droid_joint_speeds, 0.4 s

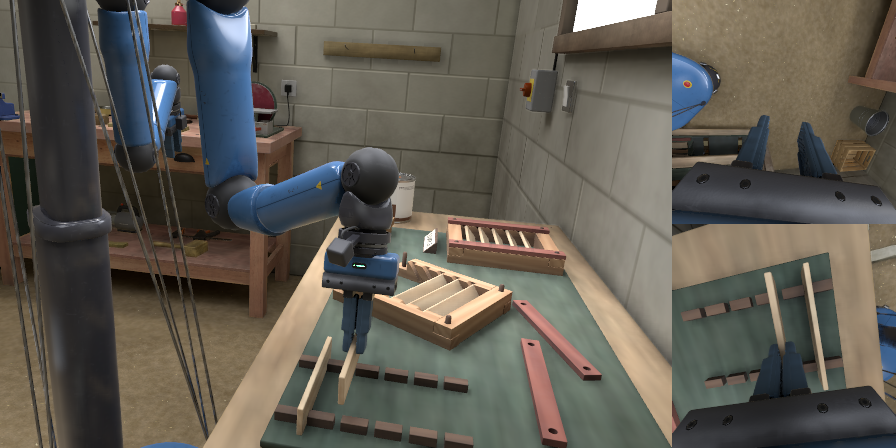R joints 85 1 115 -10 -108 -126, 75 -592 1025, -16 -14 -98, -61 79 -1, 7. L joints 51 1 128 0 -113 -102, 313 502 1091, 16 20 -97, 76 60 25, 37. Torso joints 838. Base. Camera -377 -1051 1388, 63 72 -30, 76 -65 6

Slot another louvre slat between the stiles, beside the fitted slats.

[-0.59, -0.29, 0.34, 0.00, 0.18, 0.96, 1.00, 0.00, 0.00, 0.01, 0.00, 0.00, 0.00, 0.60, 0.000, 0.000, 0.000, 0.000]
